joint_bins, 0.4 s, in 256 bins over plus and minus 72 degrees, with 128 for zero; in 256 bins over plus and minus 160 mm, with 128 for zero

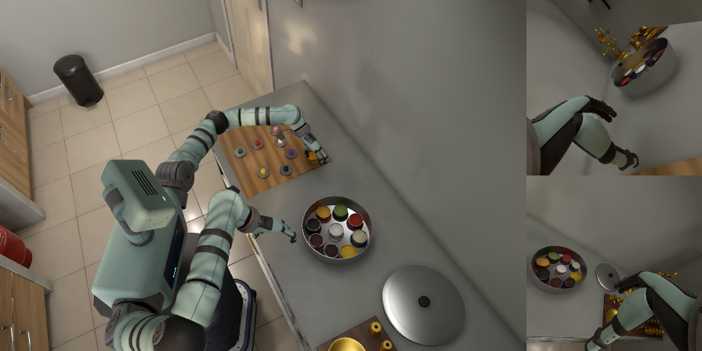R joints 143 46 -88 109 -110 97 -117, 404 21 367, 0 0 -100, 100 0 0, 81, tips 13 -10 103, 18 89 104, 3 90 105. L joints 24 79 -12 78 134 -67 -35, 520 475 103, 15 -13 -98, -75 63 -20, 64, tips 13 -1 105, 18 -78 105, 4 -78 105. Torso joints 229. Base. Camera 489 -365 1232, -12 55 -82, 99 8 -9

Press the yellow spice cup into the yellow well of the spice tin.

128 128 128 128 128 128 128 255 128 128 128 128 128 128 128 128 128 138 120 131 92 145 96 105 205 128 128 128 128 128 128 128 128 128 128 128 128 128
